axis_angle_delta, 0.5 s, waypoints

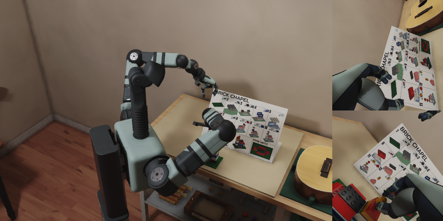R 472 111 178, 0 4 -100, 79 61 3, 7, tips 12 26 105, 13 53 106, 6 38 52, -8 36 47. L 511 271 330, 1 0 -100, -100 8 -1, 45, tips 13 -11 104, 20 -68 105, 5 -68 105, -8 -34 55. Base. Camera -244 -1102 1335, 28 76 -58, 93 -36 -2

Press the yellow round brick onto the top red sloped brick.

right position: -4.0 -1.1 5.0; gripper: 3.2; thumb: 0.0 -1.8 0.0; index: 0.0 1.8 0.0; middle: 0.0 0.0 0.7; ring: 0.0 -0.2 0.7
left position: 0.0 0.0 0.0; gripper: 4.5; thumb: 0.0 0.0 0.0; index: 0.0 0.0 0.0; middle: 0.0 0.0 0.0; ring: 0.0 0.0 0.0
base: 0.0 0.0 0.0
